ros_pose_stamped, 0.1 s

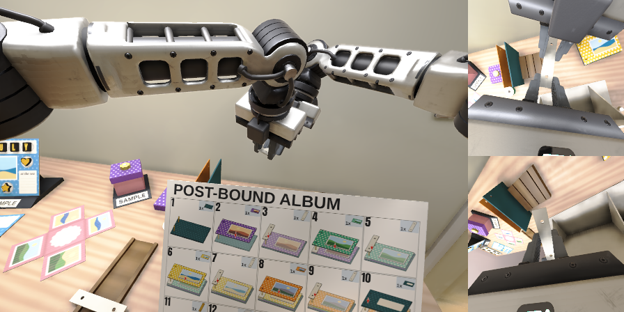R 541 -145 1059, -16 40 -90, -62 -75 -23, 23. L 492 -110 1079, 45 -11 -88, -63 -75 -22, 23. Base. Camera 130 -9 1274, 87 -8 -49, -9 -100 0
right_pose: {position: {x: 0.5414, y: -0.1451, z: 1.0586}, orientation: {x: -0.924, y: 0.310, z: 0.142, w: 0.171}}
right_gripper: {position: 0.0229}
left_pose: {position: {x: 0.4919, y: -0.1100, z: 1.0793}, orientation: {x: -0.903, y: 0.355, z: -0.238, w: 0.031}}
left_gripper: {position: 0.0229}
base: {forward: 0.0000, left: 0.0000, turn_left: 0.000}

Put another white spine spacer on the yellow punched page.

right_pose: {position: {x: 0.5410, y: -0.1448, z: 1.0587}, orientation: {x: -0.925, y: 0.308, z: 0.142, w: 0.169}}
right_gripper: {position: 0.0191}
left_pose: {position: {x: 0.4929, y: -0.1101, z: 1.0793}, orientation: {x: -0.904, y: 0.354, z: -0.239, w: 0.032}}
left_gripper: {position: 0.0359}
